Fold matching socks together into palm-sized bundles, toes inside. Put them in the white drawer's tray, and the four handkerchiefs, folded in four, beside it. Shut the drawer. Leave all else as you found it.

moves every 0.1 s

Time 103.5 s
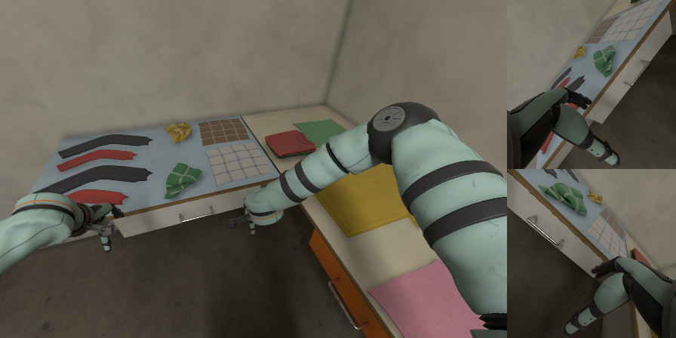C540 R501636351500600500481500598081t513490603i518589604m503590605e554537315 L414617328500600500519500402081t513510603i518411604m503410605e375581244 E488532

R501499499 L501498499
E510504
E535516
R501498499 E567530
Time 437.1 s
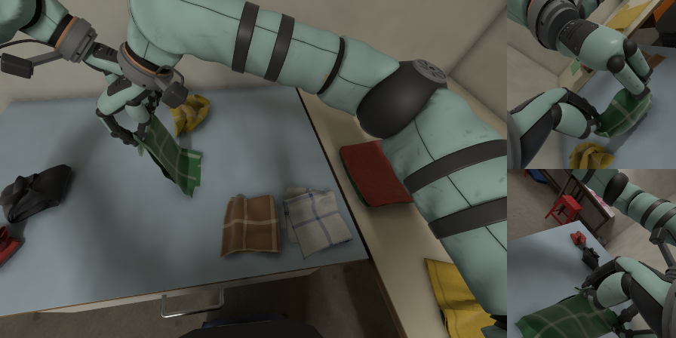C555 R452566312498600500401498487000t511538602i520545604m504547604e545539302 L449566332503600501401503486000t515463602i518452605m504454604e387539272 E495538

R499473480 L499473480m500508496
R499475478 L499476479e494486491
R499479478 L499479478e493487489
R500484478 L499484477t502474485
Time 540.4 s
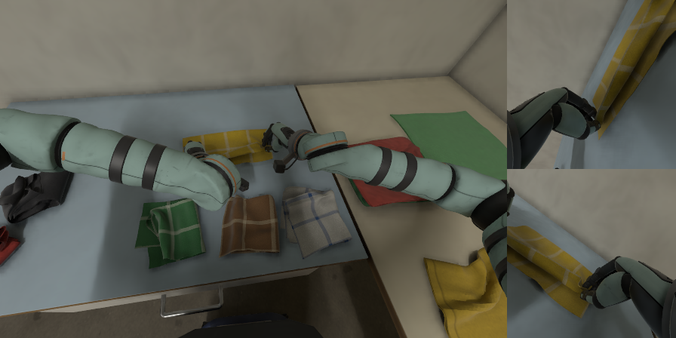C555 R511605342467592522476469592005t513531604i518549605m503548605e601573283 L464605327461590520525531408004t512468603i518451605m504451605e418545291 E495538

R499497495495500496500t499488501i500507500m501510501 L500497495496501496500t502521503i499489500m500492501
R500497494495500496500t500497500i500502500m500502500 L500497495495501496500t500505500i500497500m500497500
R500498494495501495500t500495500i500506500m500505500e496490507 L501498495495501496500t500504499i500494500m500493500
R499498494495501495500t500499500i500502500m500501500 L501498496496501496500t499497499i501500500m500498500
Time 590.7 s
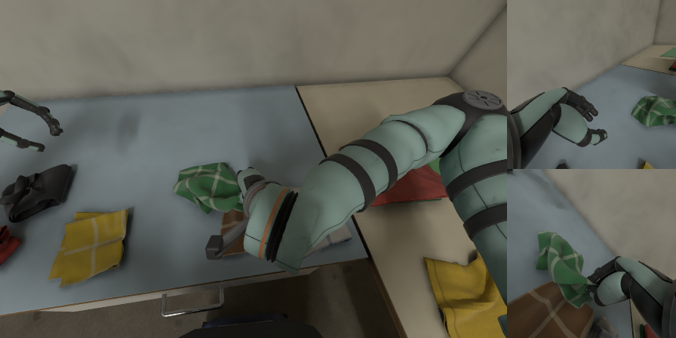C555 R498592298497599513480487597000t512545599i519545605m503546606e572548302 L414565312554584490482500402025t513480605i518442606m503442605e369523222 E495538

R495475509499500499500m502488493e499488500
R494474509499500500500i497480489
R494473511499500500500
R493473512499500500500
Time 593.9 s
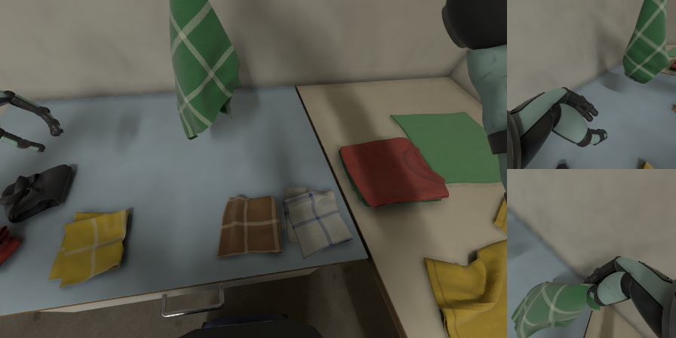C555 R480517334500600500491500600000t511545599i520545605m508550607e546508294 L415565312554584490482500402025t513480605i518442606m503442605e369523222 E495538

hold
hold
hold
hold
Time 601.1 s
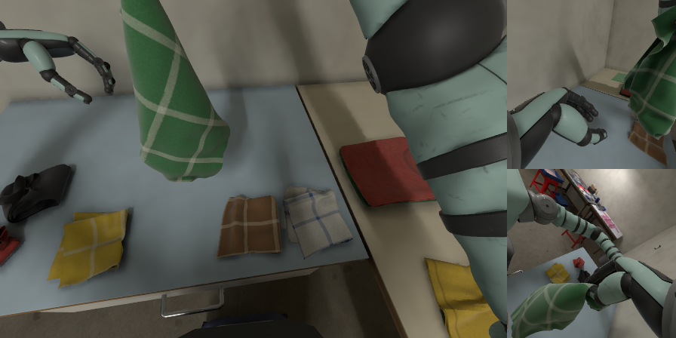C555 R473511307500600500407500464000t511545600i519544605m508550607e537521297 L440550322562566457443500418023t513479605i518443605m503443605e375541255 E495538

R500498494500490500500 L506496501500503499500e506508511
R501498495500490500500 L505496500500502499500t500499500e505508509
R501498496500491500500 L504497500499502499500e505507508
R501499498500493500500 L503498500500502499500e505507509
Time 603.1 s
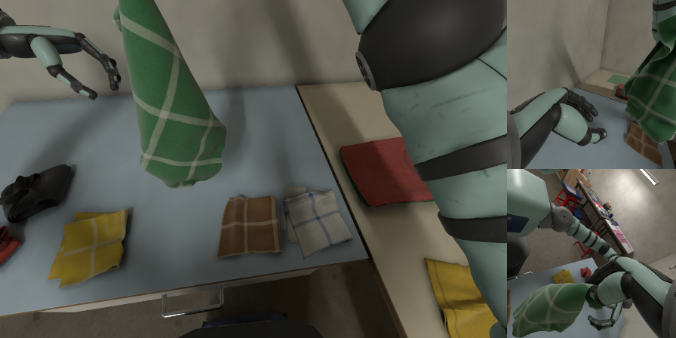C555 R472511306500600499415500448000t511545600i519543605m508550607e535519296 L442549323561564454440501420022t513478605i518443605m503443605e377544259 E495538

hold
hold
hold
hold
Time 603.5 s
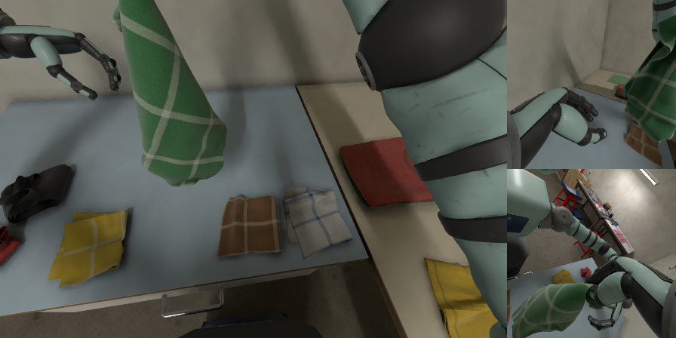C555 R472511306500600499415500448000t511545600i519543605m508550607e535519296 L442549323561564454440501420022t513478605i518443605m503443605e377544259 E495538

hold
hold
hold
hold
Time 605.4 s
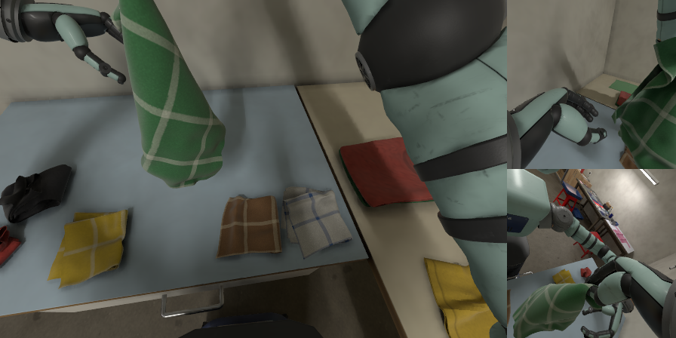C555 R472511306500600500415500448000t511545600i519543605m508550607e535519296 L456542323566562458446500416022t513478605i518443605m503443605e380546265 E495538

L513492499
L511493499500498500500
L508495499499498499500
L505497499
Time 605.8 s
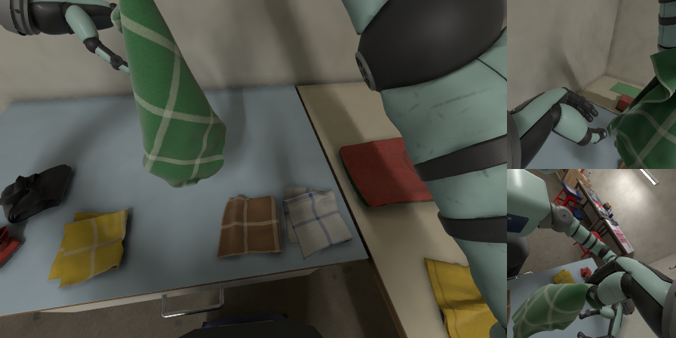C555 R472511306500600500415500448000t511545600i519543605m508550607e535519296 L461539323568562460449500414022t513478605i518443605m503443605e381545266 E495538

L503497499500499500500
hold
hold
hold
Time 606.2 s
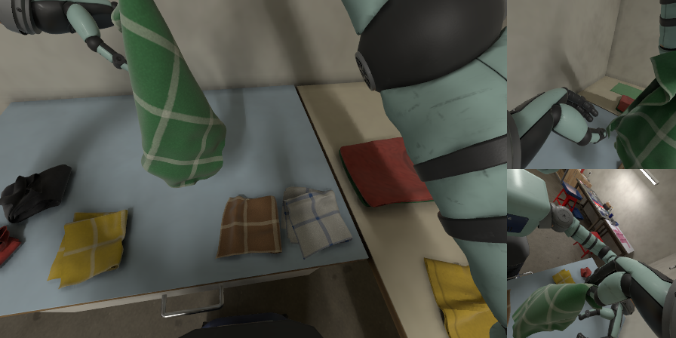C555 R472511306500600499415500448000t511545600i519543605m508550607e535519296 L461539323568561460450500414022t513478605i518443605m503443605e382545266 E495538

hold
hold
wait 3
L501499498500497500500
L501499496500493500500
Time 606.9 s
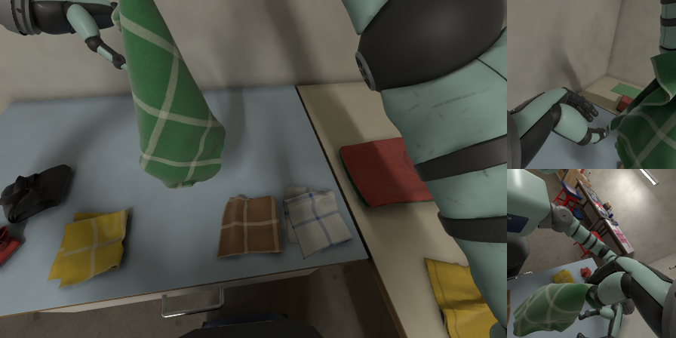C555 R472511306500600499415500448000t511545600i519543605m508550607e535519296 L461539323569561462451500413022t513478605i518443605m503443605e381545265 E495538

L501499495500490500500
L501499495500488500500
L501499494500487500500
L501500493500486500500t500501500
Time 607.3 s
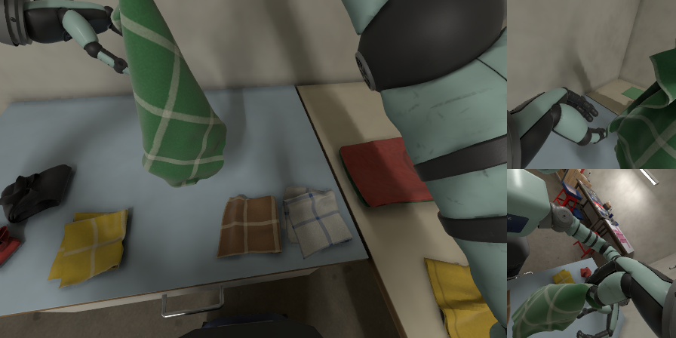C555 R472511306500600499415500448000t511545600i519543605m508550607e535519296 L461539322575561474467500405022t513478605i518443605m503443605e377542259 E495538

L501501493500486500500
L501501494500486500500
L501500494500487500500
L501500494500488500500m500499500
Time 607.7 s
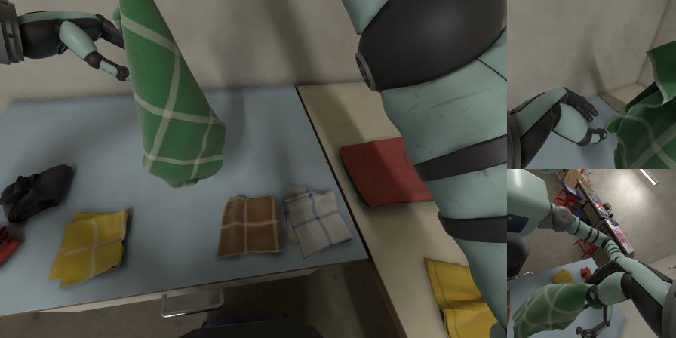C555 R472511306500600499415500448000t511545600i519543605m508550607e535519296 L461540320579561491488500401023t513479605i518443605m503443605e373537252 E495538

L502501495500489500500
L502501496500490501500
L503501497500494501500
L504502498500497500500
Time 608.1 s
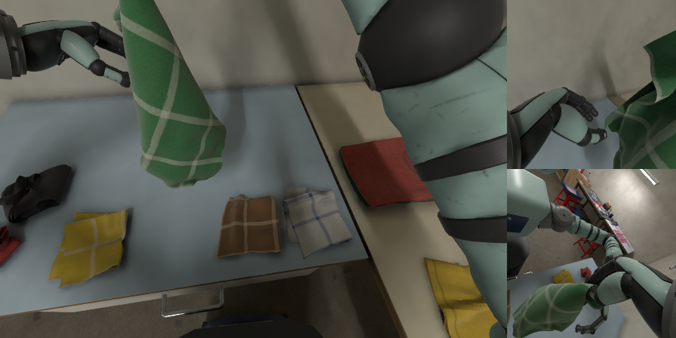C555 R472511306500600499415500448000t511545600i519543605m508550607e535519296 L462542319579561502502500400024t513479605i518443605m503442605e372534249 E495538

L507504499
L509505499
L510505499
L510504499
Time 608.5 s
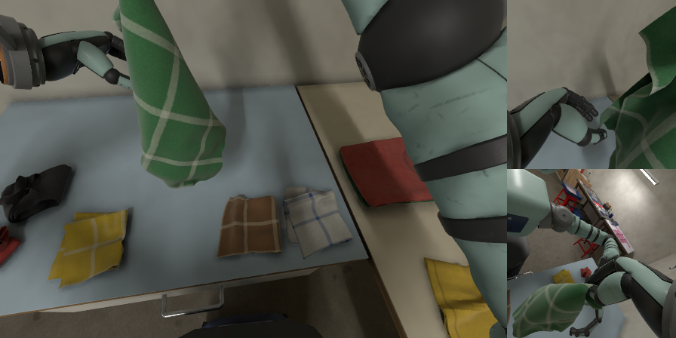C555 R472511306500600499415500448000t511545600i519543605m508550607e535519296 L465544319579561502503500400024t513479605i518443605m503442605e373536251 E495538

L508503499
L506502499
hold
hold
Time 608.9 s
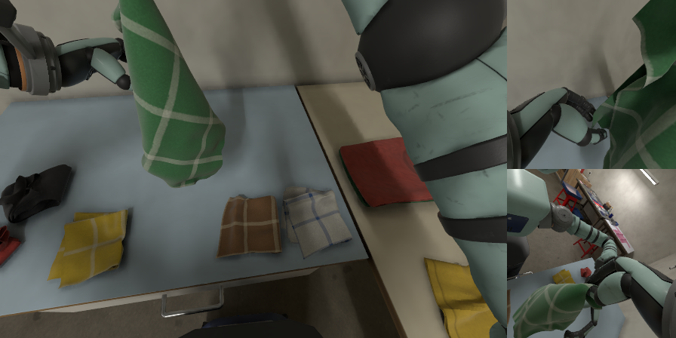C555 R472511306500600500415500448000t511545600i519543605m508550607e535519296 L467546319579561502503500400024t513479605i518443605m503442605e374537253 E495538

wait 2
L502497500t500499500m500501500
L502495500t500498500i500501500
L502495500t500499500m500502500
L502495500
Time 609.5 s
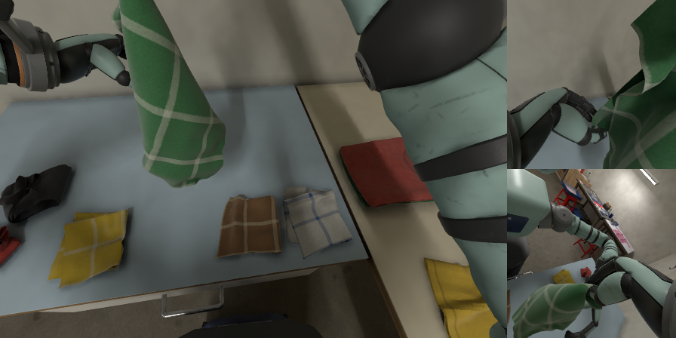C555 R472511306500600499415500448000t511545600i519543605m508550607e535519296 L467545319579561502503500400022t513478605i518444605m503443605e374536254 E495538

hold
hold
hold
Lt500497499i500502499m500501499
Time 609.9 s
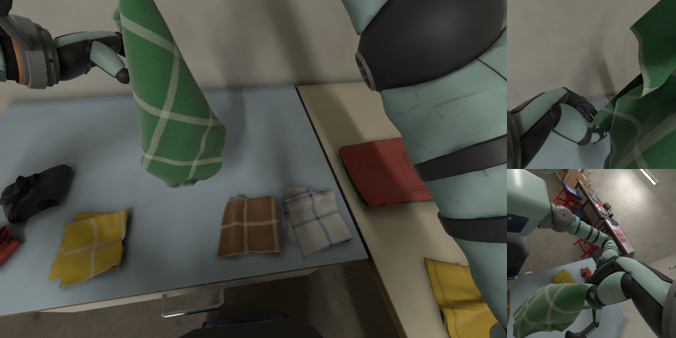C555 R472511306500600499415500448000t511545600i519543605m508550607e535519296 L467544320579561502503500400021t513478605i518444605m503444605e374536254 E495538

Lt500492498i500505499m500503499
Lt500497500i500502500m500501500
Lt500493498i500505499m500503499
Lt501488496i500508497m500505498
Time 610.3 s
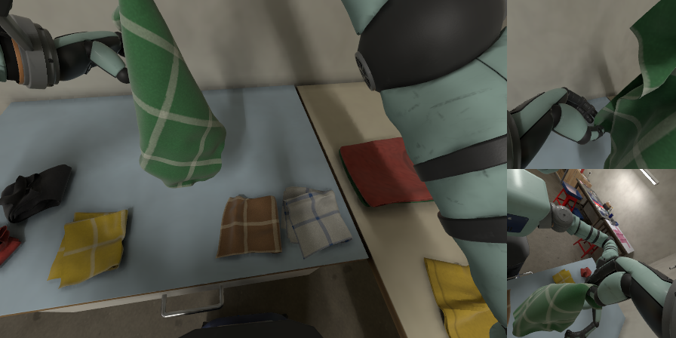C555 R472511306500600499415500448000t511545600i519543605m508550607e535519296 L467544320579561502503500400014t513473604i518447605m503446605e374536254 E495538

Lt500502500i500499500m500501500
Lm500498501
Lt500501501i500499501m500499501
Lt500503502i500499501m500501501
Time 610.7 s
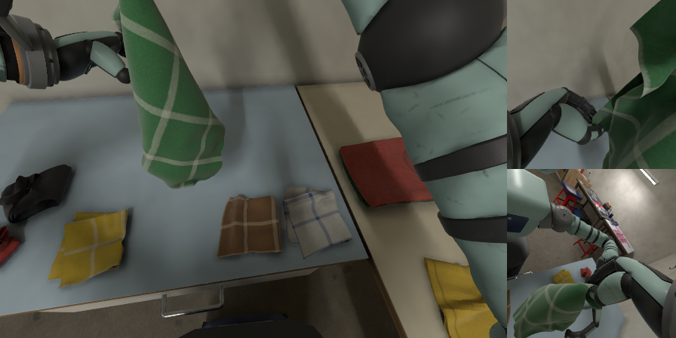C555 R472511306500600499415500448000t511545600i519543605m508550607e535519296 L467544320579561502503500400012t513472603i518448605m503447605e374536254 E495538

Lt500497500i500501500m500501500
Lt501488496i500507497m500505498
Lt500499500i500501500m500501500
Lt500494498i500504499m500502499
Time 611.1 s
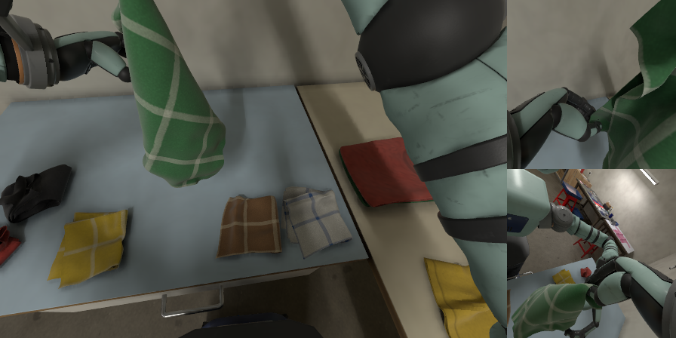C555 R472511306500600499415500448000t511545600i519543605m508550607e535519296 L467544320579561502503500400001t514465602i518453603m503450604e374536254 E495538

Lt499506502i500496502m500499501
Lt500502501i500498501
Lt501492497i500505498m500503499
Lt500502501i500500501m500501500
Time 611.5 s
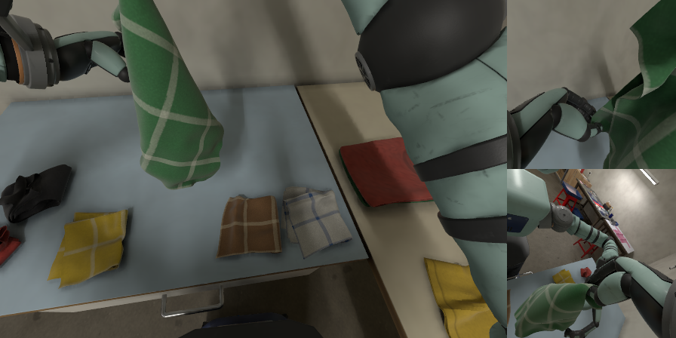C555 R472511306500600499415500448000t511545600i519543605m508550607e535519296 L467544320579561502503500400004t513467603i518451605m503450605e374536254 E495538

Lt500498500i500502500
Lt501492497i499506498m500502499
Lt502483493i499512495m500506498
Lt502483492i499511495
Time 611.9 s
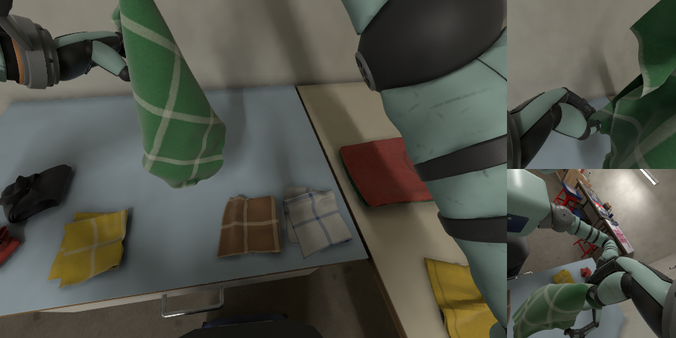C555 R472511306500600499415500448000t511545600i519543605m508550607e535519296 L467544320579561502503500400000t513464603i517453604m503453603e374536254 E495538

Lt499506502i501497501m500501502
Lm500501502
Li501497501m500502502
Lt500504501m500504500
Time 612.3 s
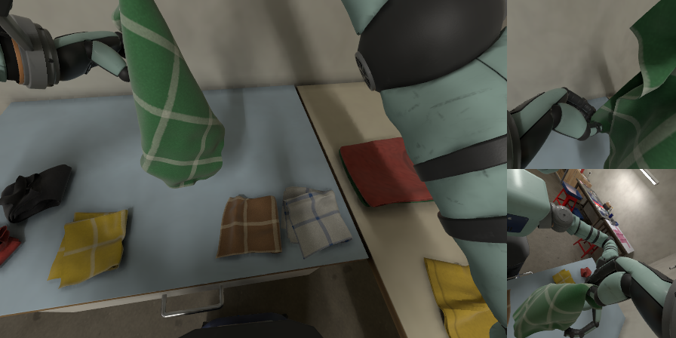C555 R472511306500600499415500448000t511545600i519543605m508550607e535519296 L467544320579561502503500400003t512468604i518451605m503455605e374536254 E495538

Lm500505500
Lm500506500
Lt501493498i499504499m500502499
Lt502480493i499512496m501505497
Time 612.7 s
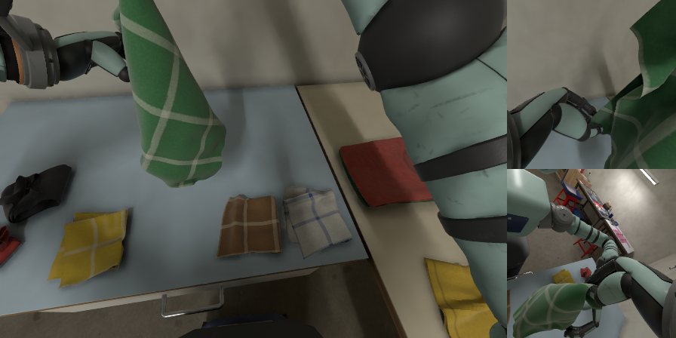C555 R472511306500600499415500448000t511545600i519543605m508550607e535519296 L467544320579561502503500400001t513469604i518451605m503460606e374536254 E495538

Lt504470485i499519491m501508494
Lt504471484i499518491m501510494
hold
hold
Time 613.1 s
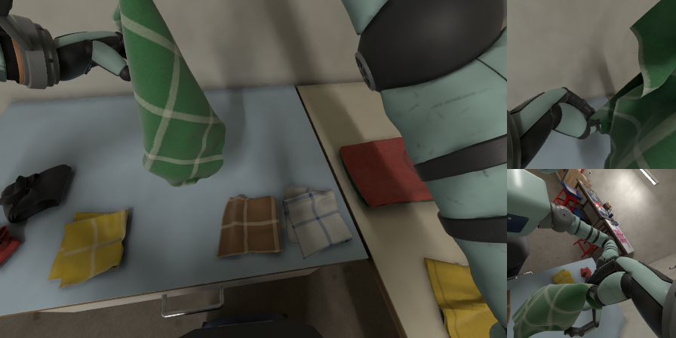C555 R472511306500600499415500448000t511545600i519543605m508550607e535519296 L467544320579561502503500400000t513465603i517454604m504460605e374536254 E495538

hold
Lt504471484i499519491
Lm500509494
Li499519490
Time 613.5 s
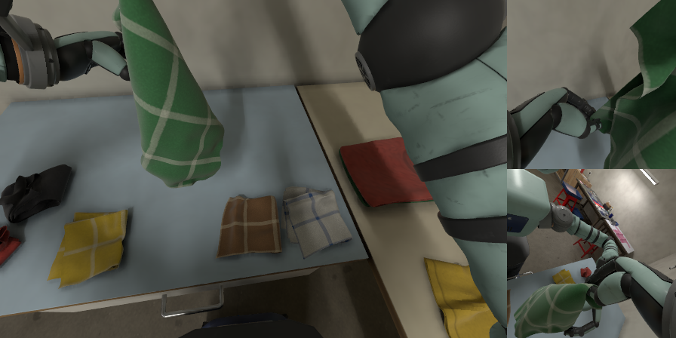C555 R472511306500600499415500448000t511545600i519543605m508550607e535519296 L467544320579561502503500400000t513464604i517453605m504461604e374536254 E495538

Lt504471483i499520490m500510494
hold
hold
hold
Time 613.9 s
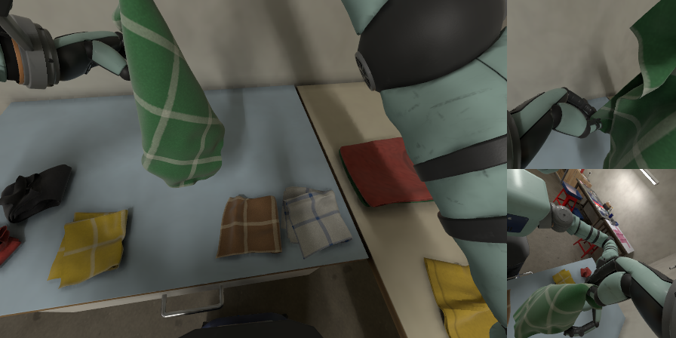C555 R472511306500600499415500448000t511545600i519543605m508550607e535519296 L467544320579561502503500400000t514464604i518453605m504462604e374536254 E495538

hold
hold
hold
hold
R503499500500504500500 L498497498500501502500
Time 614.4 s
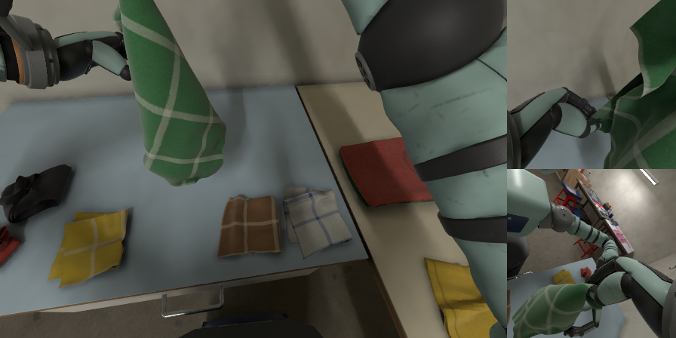C555 R472511306500600499414500448000t511545600i519543605m508550607e535519296 L467544320579561502503500400000t514464604i518453605m504462604e374536254 E495538

R504501502500508500500 L494496498500502504500
R505503503499511500500 L488494497501503505500
R507504505498513500500 L484493496501503505500
R508506506498515499500 L482492496500504505500
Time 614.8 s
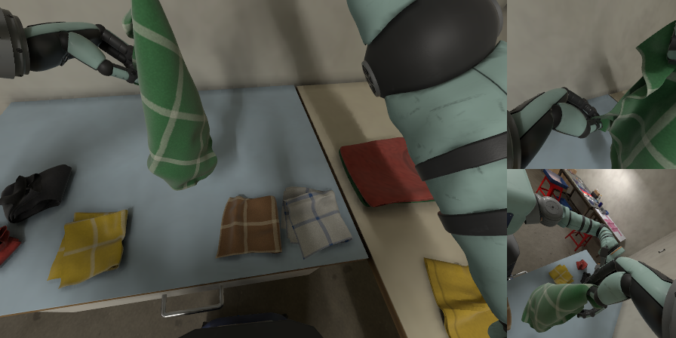C555 R474513308500600498406500465000t511545600i519543605m508550607e538522298 L461542318574567499499501400000t514464604i518453605m504462604e373534250 E495538

R509506507499516499500 L481491496500504506500
R509507507498516500500 L483491496500504507500
R509507506498515500500 L486491496500504506500
R508507506497514500500 L491491497500503506500
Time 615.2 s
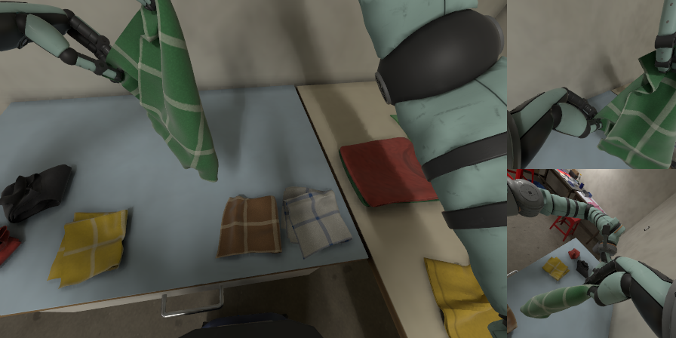C555 R478517311500600495401500488000t511545600i519543605m508550607e545526300 L453539317568573495493500400000t514464604i518453605m504463604e372531246 E495538

R508507505496513500500 L494491498500503507500
R508508505495513500500 L496491499501503507500
R509508506495513501500 L498490499501502507500
R509508505495513501500 L498490498501502508500
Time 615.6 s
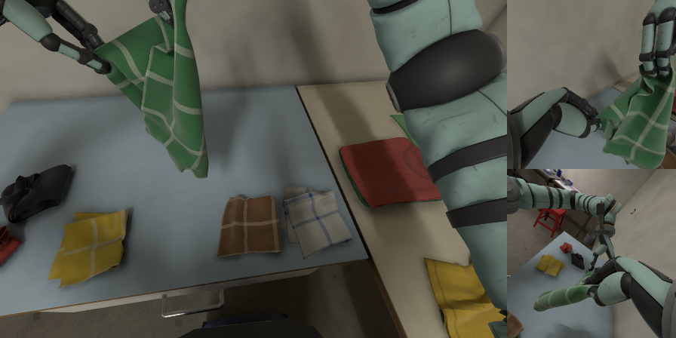C555 R481521314498599487400499508000t511545600i519543605m508550607e551531302 L451536317559580494489500401000t514464604i518453605m504463604e373530248 E495538

R509509504494513501500 L498490498501503508500
R509509504494512501500 L499489498501503507500
R508509505495512501500 L499489499501502507500
R507509505495513501500e509513502 L500490499501502508500
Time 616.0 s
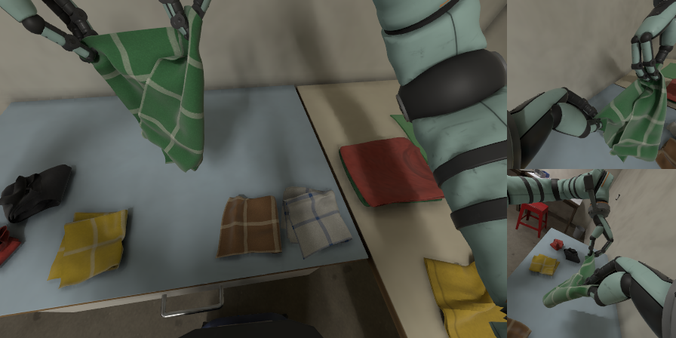C555 R484526316493598480404499528000t510545600i519543604m508550607e557535303 L449532317549587493485501401000t514464604i518453605m504463603e374527251 E495538

R506509504494513501500e508513501 L501490499501502508500
R505509504494512501500 L501490499501502507500
R503509504495512502500i497483490 L501490499501501507500
R502510503495512503500 L503491499501499508500
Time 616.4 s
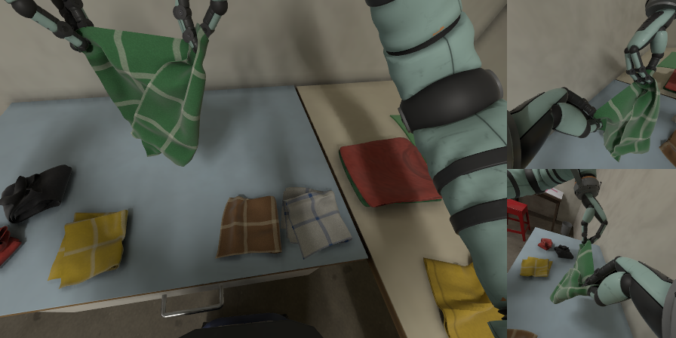C555 R485531318486595473411499545000t510545600i519542604m508550607e561540303 L449529317539592493483500401000t515462603i518452605m504465603e377525254 E495538

R502510503494512504500 L504490500501498508500
R502510504494512505500 L506490500501498508500i498522489
R502510504495512505500 L507490500501498508500t500476485i498522489m500501499
R501510503495512505500 L507490501501497508500
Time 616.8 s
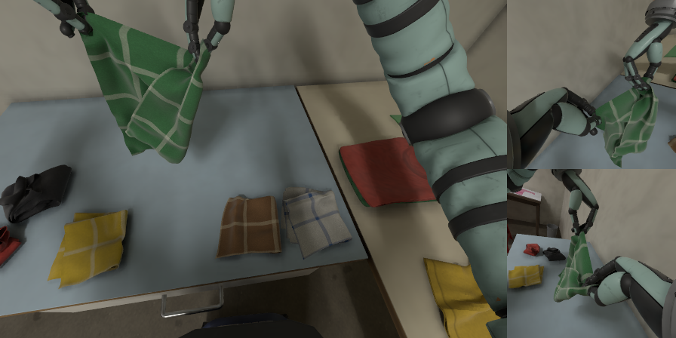C555 R484536320474591469421498561000t510545600i519542604m509550607e565546303 L451526318528596495486499401000t517459602i518452605m504470599e381520259 E495538

R501511502494512505500 L507490501502497508500
R500511502494512504500e505518499 L507490501502498508500
R500510503494512504500e503517499 L507490501501497508500
R500510502495512504500 L507490501501497508500
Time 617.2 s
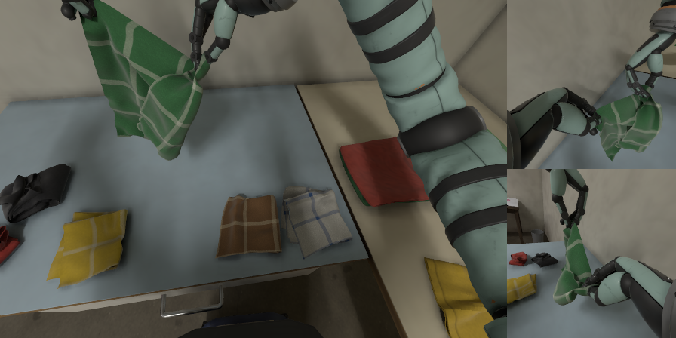C555 R483540321461586467433499574000t510545599i519542604m509550607e567552302 L454522319516599497490499400000t517459602i518451606m504470599e387515263 E495538

R500510501495513504500 L508490501502498508500
R499510501495513505500 L508490500502497508500
R497510501495513506500 L508489501501496509500
R495510500496513507500 L509489502501495510500
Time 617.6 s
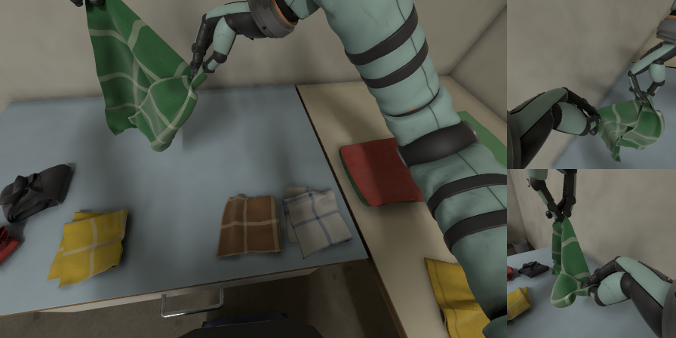C555 R481544322448580469448499586000t510545599i519542604m509550607e570558301 L457520320502600499495499400000t517458602i518451606m504470599e393509267 E495538

R493511500496514507500 L510489502501495510500
R492512500496514506500 L510489501501495509500
R491510499496513506500e495517496 L509490501501495509500t500477486
R493509499497512505500e494516496 L507491500501496508500
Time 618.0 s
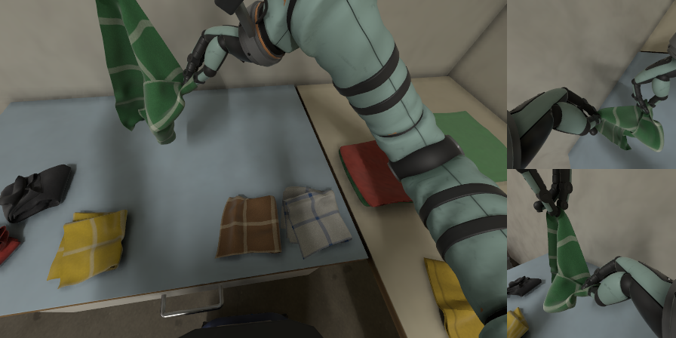C555 R477547322434572477466499594000t509545599i518541604m509550607e569565300 L460518321487599499502499400000t518457601i518450606m504470599e402502269 E495538

R495507499497510504500 L505491500501497506500
L503494500501498503500
Li498525488
Lm500501501
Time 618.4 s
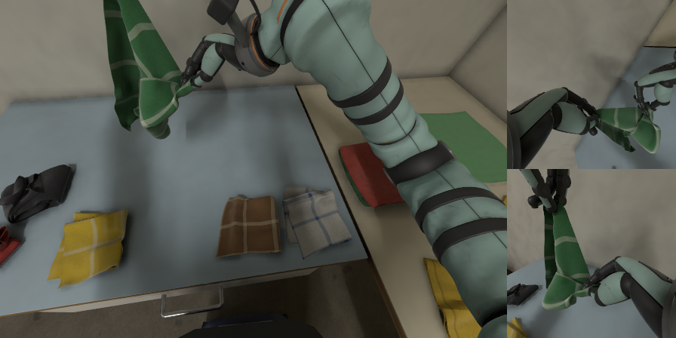C555 R475548323430569480472499596000t509545599i518541604m509550607e568567299 L461517322483598499505499400000t517457601i518450606m504470599e406499270 E495538

hold
hold
Lt500478486
hold
